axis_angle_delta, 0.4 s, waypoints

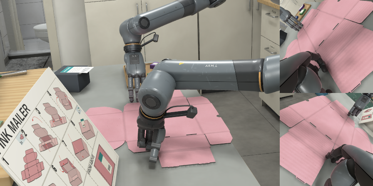R 546 -246 810, 1 -24 -97, 0 97 -24, 96, tips 17 -13 122, 29 106 123, 6 107 124, -18 107 121. L 542 229 786, 17 17 -97, 0 98 18, 25, tips 17 -18 108, 27 -75 108, 6 -44 75, -13 -40 66. Base. Camera 586 1177 1321, -2 -94 -35, -100 5 -7

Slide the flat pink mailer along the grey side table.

right position: -0.4 0.3 -0.2; rotation: -0.51 0.83 -0.20 0.5; thumb: 0.0 0.0 0.0; index: 0.0 0.0 0.0; middle: 0.0 0.3 -0.1; ring: 0.0 0.0 0.0
left position: -0.2 0.2 -0.3; rotation: 0.74 0.56 -0.37 0.4; gripper: 2.5; thumb: 0.0 0.0 -0.1; index: 0.0 0.0 0.1; middle: 0.0 0.1 0.0; ring: 0.0 0.0 0.0
base: 0.0 0.0 0.0
